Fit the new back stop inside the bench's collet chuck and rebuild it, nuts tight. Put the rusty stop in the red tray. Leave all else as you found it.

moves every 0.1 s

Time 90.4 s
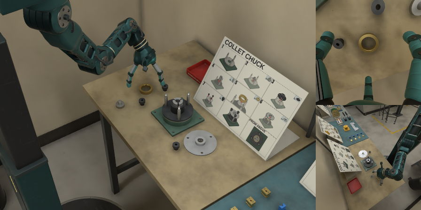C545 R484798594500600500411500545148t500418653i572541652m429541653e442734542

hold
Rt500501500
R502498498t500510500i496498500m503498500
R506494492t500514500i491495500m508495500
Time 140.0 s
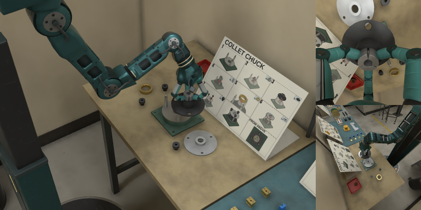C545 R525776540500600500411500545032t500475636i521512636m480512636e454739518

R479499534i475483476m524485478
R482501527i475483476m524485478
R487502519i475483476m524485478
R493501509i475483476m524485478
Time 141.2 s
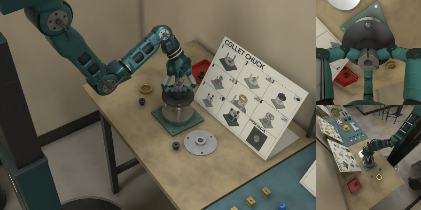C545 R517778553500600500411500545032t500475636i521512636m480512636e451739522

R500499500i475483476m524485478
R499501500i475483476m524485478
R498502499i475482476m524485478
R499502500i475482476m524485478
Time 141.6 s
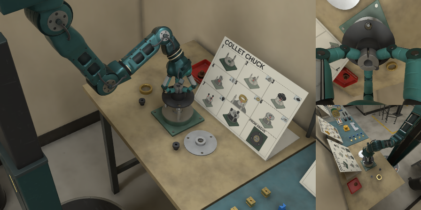C545 R517780553500600500411500545032t500475636i521512636m480512636e451739522

R499502499i475482476m524485478
R499501500i475482476m524485478
R499501499i476482476m524485478
R500501500i476482476m524485479
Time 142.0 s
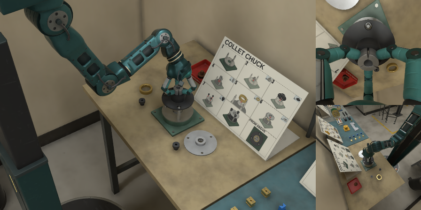C545 R517782553500600500411500545032t500475636i521512636m480512636e450739522

R499502499i476482476m524485479
R499502500i476482476m524485479
R499502499i476482476m524485479
R499501500i476482476m524485478
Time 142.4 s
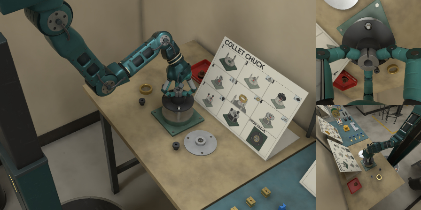C545 R517785553500600500411500545032t500475636i521512636m480512636e450739521

R499501499i476482476m524485479
R499502500i476482476m523485479
R499502499i476482476m523485479
R499502499i476482476m523485479
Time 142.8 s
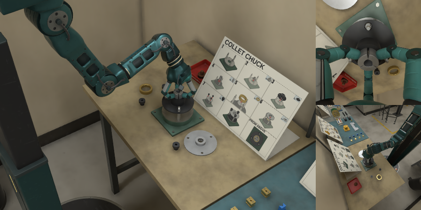C545 R517787553500600500411500545032t500475636i521512636m480512636e449740521

R499502499i476482476m523485479
R499502500i476482476m523485479
R499501500i476482476m523485479
R499501500i476482476m523485479
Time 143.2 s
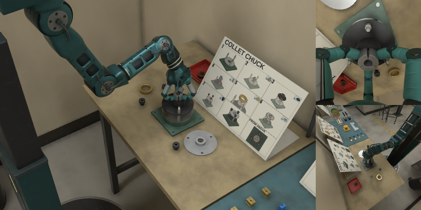C545 R517790553500600500411500545032t500475636i521512636m480512636e449740521

R499502499i476482476m523485479
R499502499i476482476m523485479
R500502500i476482476m523485479
R500501500i476482476m523485479
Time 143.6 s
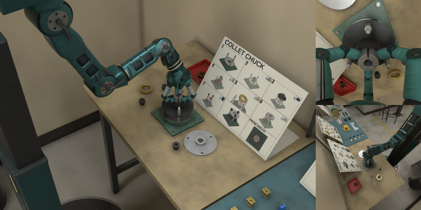C545 R517793553500600500411500545032t500475636i521512636m480512636e449740521

R500501500i476482476m523485479
R499501499i476482476m523485479
R499502499i476482476m523485479
R499502500i476482476m523485479
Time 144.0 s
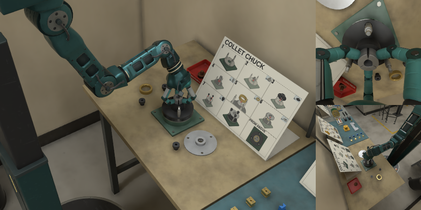C545 R517795553500600500411500545032t500475636i521512636m480512636e449740521

R499502500i476482476m523485479
R499501500t500521485i476482476m523485479
R499501500i476482476m523485479
R499502500i476482476m523485479
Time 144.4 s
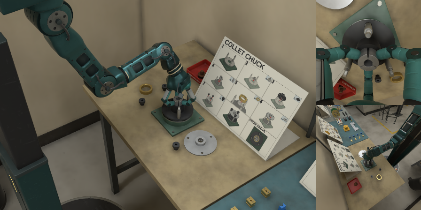C545 R517797553500600500411500545032t500475636i521512636m480512636e449740521

R499502499i476482476m523485480
R499500499i476482476m523485480
R499500499i476482476m523485480
Ri476482476m523485480
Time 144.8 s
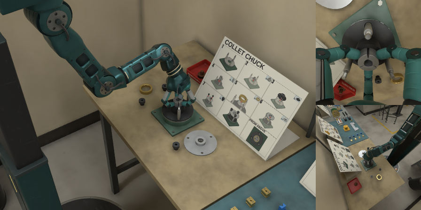C545 R517798553500600500411500545032t500475636i521512636m480512636e449740521

Ri476482476m523485480
Ri476482476m523485480
Ri476482476m523485480
Ri476481476m523485480
Rt500517489i479485482m519487485
Rt500507496i491493494m508495495
Rt500499500i500500501m500500501
Ri501500500m499500500
Rt500498500i502501500m499501500
R500500500t500498499i502501499m498501499
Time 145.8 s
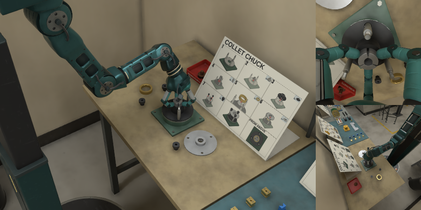C545 R517798553500600500411500545035t500473637i523513637m478512637e449740521

Rt500495499i504503499m495503499
Rt500495500i505503500m493504500
Rt500497500i503502500m495503500
Rm498501500
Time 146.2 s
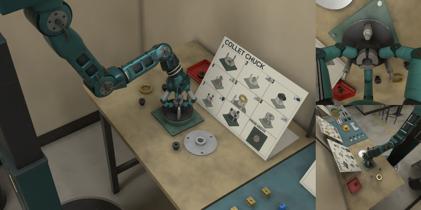C545 R517798553500600500411500545046t500468636i527515636m473516636e449740521

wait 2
R500499500
R500492500
R500483500
R500473500
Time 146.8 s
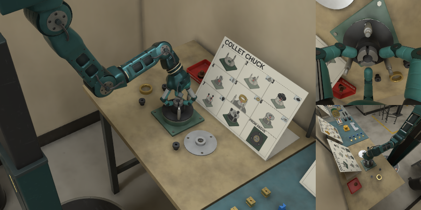C545 R517795553500600500411500545048t500468636i527516636m472516636e449740521

R500467500
R500470500
R500477500
R500488500
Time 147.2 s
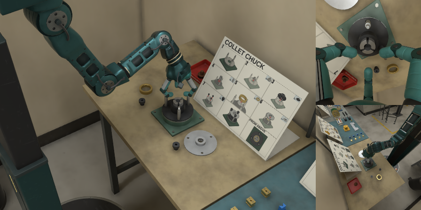C545 R517783553500600500411500545048t500468636i527516636m472516636e450739522

R500495500
hold
hold
Ri500500501
Rt500496505i505503505m496502505
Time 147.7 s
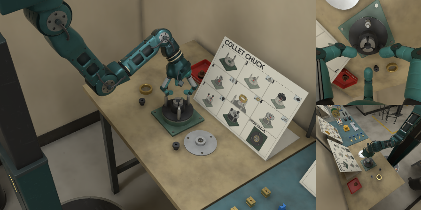C545 R517782553500600500411500545048t500468636i527516636m472516636e450739522

Rt500484513i518510514m483510514
Rt500466516i534519516m467519516
Rt500457511i538522510m462522510
hold
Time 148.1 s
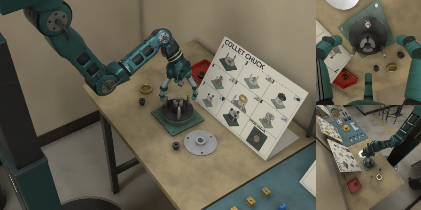C545 R517782553500600500411500545118t500434654i559534654m441534654e450739522

Rt500481499i514508499m486508499
hold
Rt500497499
R499500501t500504500i498499500m502499500
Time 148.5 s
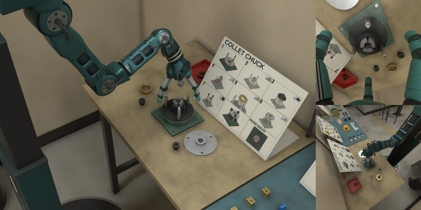C545 R517782553500600500411500545148t500416653i573542653m427542653e450739522

R494500508t500513500i493496500m507496500
R486500517t500513500i490494500m510494500
R477500529t500509499i491495499m509495499
R470500538t500505499i491495499m509495499
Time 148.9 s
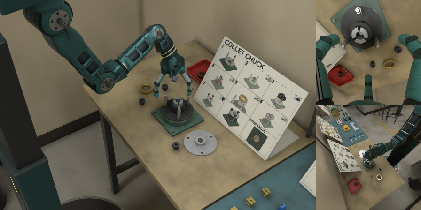C545 R510782562500600500411500545125t500430653i562536653m438536652e448739524

R467502543t500504500i490495500m510494500
R466506543t500505500i489494500m511494500
R468513541t500506500i489494500m511494500
R470521538t500507500i490494500m511494500
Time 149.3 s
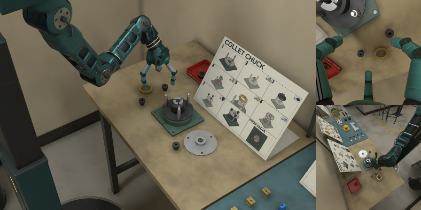C545 R498785577500600500411500545104t500436652i551529652m450529652e445738532

R471526537t500508500i489494500m511494500
R472528535t500508500i491495500m505497500
R477523529t500508500i496497500m504497500
R483518520t500509500i497498500m504498500
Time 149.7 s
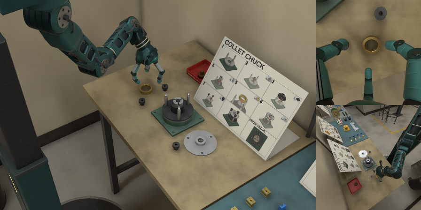C545 R485796592500600500411500545082t500447652i540523652m459524652e442735540

R491510511t500510500
Rt500507499i489493498m510494498
Rt500501500i499499500m501500500
Rt500501500
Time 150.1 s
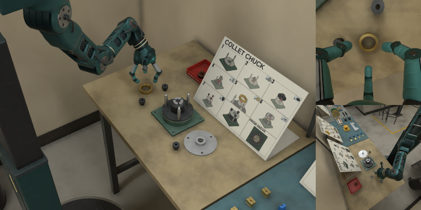C545 R484798594500600500411500545068t500454652i535520652m465520652e442734542

R500501499
R500511500
R500522500
R500529500
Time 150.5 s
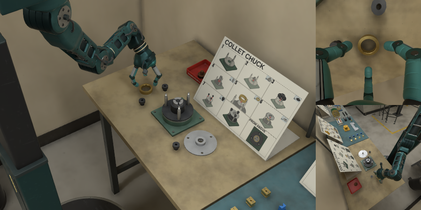C545 R484804594500600500411500545072t500455652i538522652m462522652e442733542

R500530500
R500524501
R500517500
R500509500
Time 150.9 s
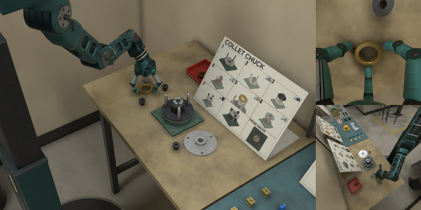C545 R484813594500600500411500545072t500455652i538522652m462522652e443731546

hold
hold
Rt500502500i498499500m502499500
Rt500505500i496498500m504498500
hold
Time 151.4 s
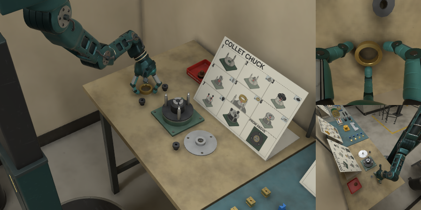C545 R484813594500600500411500545066t500458652i536521652m464521652e443731546

Rt500505500i496498500m504498500
Rt500505500i496498500m504498500
Rt500505500i496497500m504498500
Rt500505500i496497500m504498500
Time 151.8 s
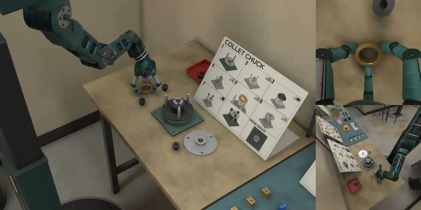C545 R484813594500600500411500545055t500465652i531518653m468518652e443731546

Rt500505500i496498500m504498500
Rt500502499i497498499
Rt500506498i491495497m509495497
Rt500511496i484491494m515491494
Rt500513496i483490494m517490494
R500498500
R500489500
R501478499
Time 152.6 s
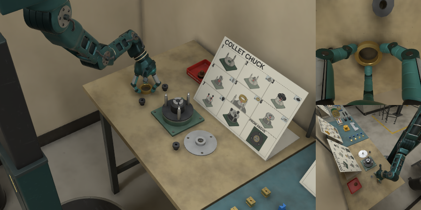C545 R484812594500600500411500545052t500466652i529517652m470517652e443731545

R505466493m516491494
R511459485
R517457478
R521460473
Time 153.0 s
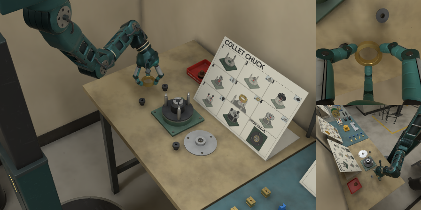C545 R488796589500600500411500545052t500466652i529517652m470517652e442736538

R524463469
R526466468
R528474465
R530484461
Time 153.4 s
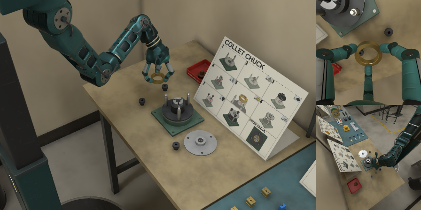C545 R499783575500600501411500545052t500466652i529517652m470517652e445738531

R532491459
R533495459
R532503460
R528510464
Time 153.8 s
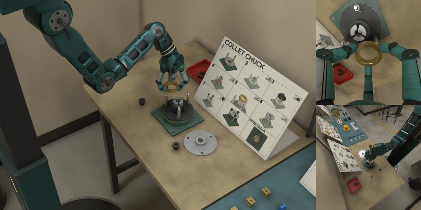C545 R511780561499600500411499545052t500466652i529517652m470517652e449739524

R518517477
R507520491
R500515499
hold
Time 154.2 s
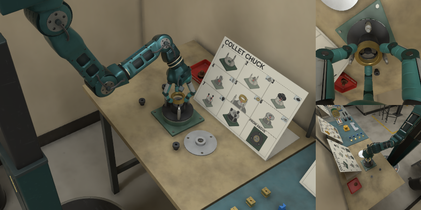C545 R517788552499600500411499545052t500466652i529517652m470517652e449740521

hold
R500500500
hold
hold
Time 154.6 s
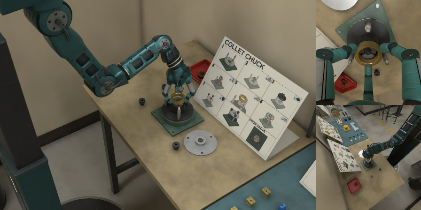C545 R517788553500600500411500545052t500466652i529517652m470517652e449740521

R501500500
R500502500
R500504500
R500506500
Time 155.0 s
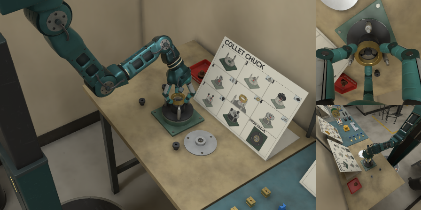C545 R517789553500600500411500545052t500466652i529517652m470517652e449740521

R500505500
R500505500
R500505500
R500506500
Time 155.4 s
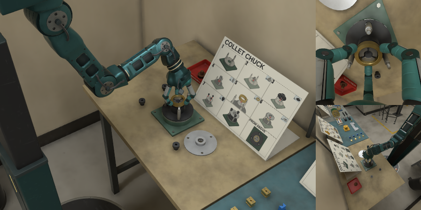C545 R517792553500600500411500545052t500466652i529517652m470517652e449740521

R500505500
R499504499
R499502499
hold
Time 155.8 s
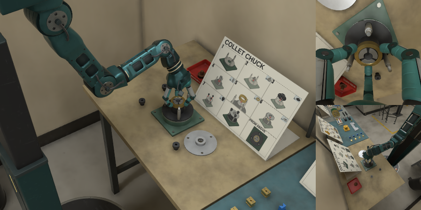C545 R517794553500600500411500545052t500466652i529517652m470517652e449740521

R500501500
hold
hold
R500500500
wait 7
Rt500510497i487492495m513492495
Rt500504499i495497499m505497499
R500501500t500499500i501500500m499500500
Rt500499500
Rt500498500i501501500m499501500
Rt500498500i502501500m498501500
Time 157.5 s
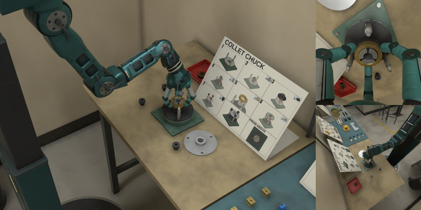C545 R517794553500600500411500545056t500464652i531518652m468518652e449740521

Rt500495500i504503500m496502500
hold
hold
hold
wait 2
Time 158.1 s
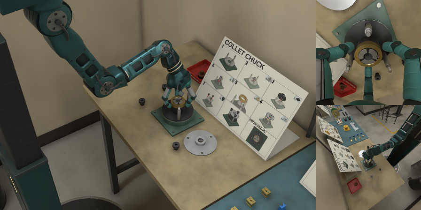C545 R517794552500600500411500545065t500459652i535520652m465520652e449740521

R500498500
R500489500
R501477499
R506469490
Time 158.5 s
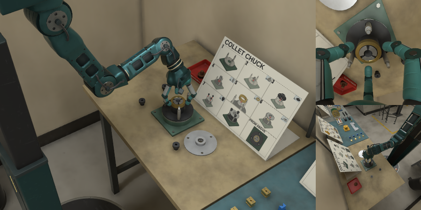C545 R517791553500600500411500545065t500459652i535520652m465520652e449740521

R513469478
R520481465
R526495457
R529507452
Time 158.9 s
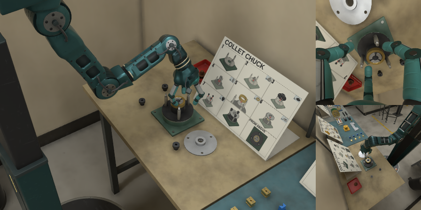C545 R525781540500600500411500545065t500459652i535520652m464521652e453739517

R528514453
R524525459
R520534466
R515533474
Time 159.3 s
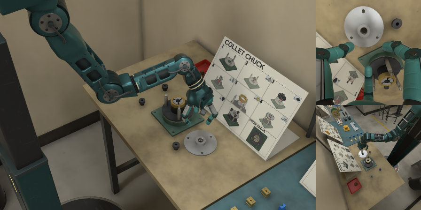C545 R536791522499600500411499545065t500459652i535520652m464521652e457738512

R510526482
R506515491
R502506497
hold
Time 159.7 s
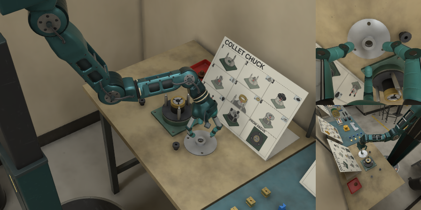C545 R539798517500600500411499545065t500459652i535520652m464521652e459738510

hold
R499511501t500504500i496498500m504498500
R498523501
R499529500t500504500i496498500m504498500
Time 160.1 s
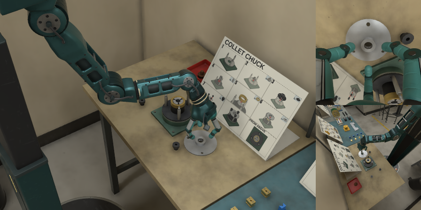C545 R538801517500600500411500545062t500461652i534520652m466520652e459738510

R500527500t500504500i496498500m504498500
R500521500t500501500
R499515500t500506499i492495498m508495498
R500507500t500500501i499499500m501500500
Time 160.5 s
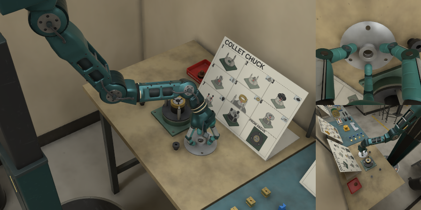C545 R538812517500600500411500545050t500466652i528516652m472516652e460737510

Rt500505499i494496498m506496498
R500500500t500499501i503501501m498501501
Rm498501501
Rt500501500i500500501m500500501
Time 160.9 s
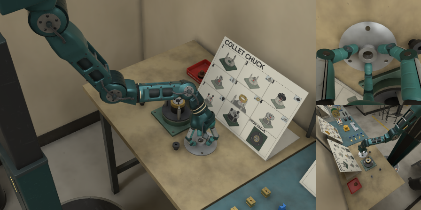C545 R538812517500600500411500545047t500467652i527516652m473516652e460737510

Rt500505500i497498501m503498501
Ri496498500m504498500
Rt500505500i496498500m504498500
Rt500505500i495497500m505497500
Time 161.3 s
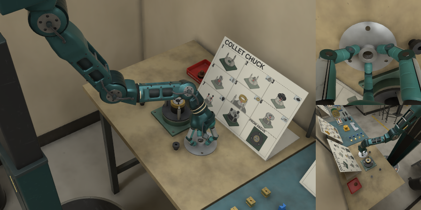C545 R538812517500600500411500545039t500472652i524514653m476514653e460737510

Rt500501500
Rt500501500i499499500m501499500
Rt500507497i492495496m509495496
Rt500514495i484491492m516491492
Rt500518493i480488489m521488489
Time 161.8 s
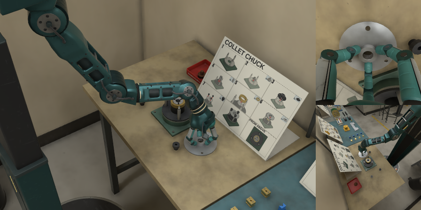C545 R538812517500600500411500545034t500474652i521512652m478513652e460737510

R500498500t500517493
R500489500
R500476501
R499462503
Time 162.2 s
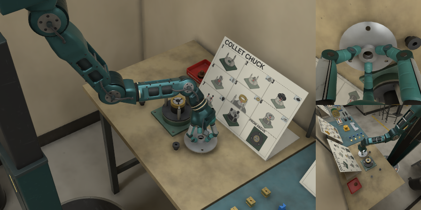C545 R538808518500600500411500545034t500474652i521512652m478513652e459738510

R497453506
R494448510
R491450515
R486460524
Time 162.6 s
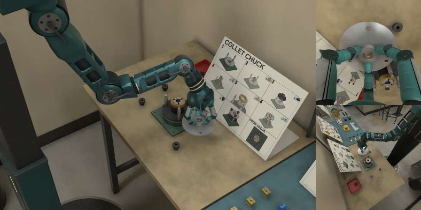C545 R535786522501600500411500545034t500474652i521512652m478513652e457739511

R481471534
R476485542
R474494545
R473500545
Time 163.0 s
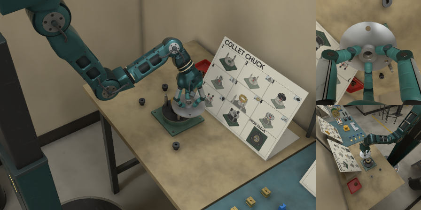C545 R525780539500600500411500545034t500474652i521512652m478513652e453739516

R474502543
R479505535
R486507524
R493505512
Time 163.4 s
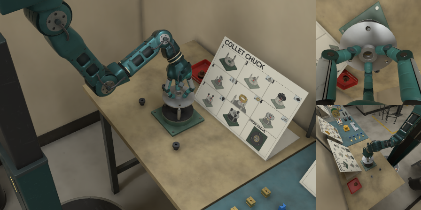C545 R517783552500600500411500545034t500474652i521512652m478513652e450739521

hold
hold
hold
hold
hold
